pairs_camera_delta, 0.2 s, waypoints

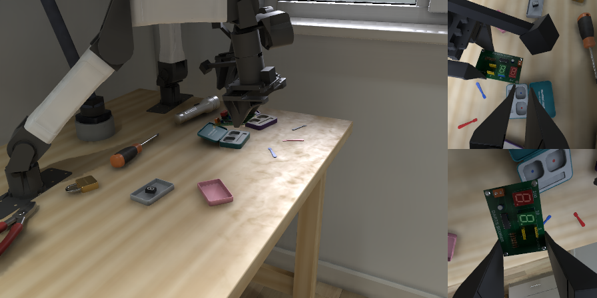R 43 -72 969, 20 88 43, 53 -46 71, 59. L -2 -156 1032, -17 95 -26, -81 1 58, 20. Camera 441, -2 -91 -42

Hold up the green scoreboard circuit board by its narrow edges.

R: grip=-10 | L: position x=-1 y=+2 z=-3 rotation rx=-0.3 ry=+0.3 rz=+0.0 grip=+1
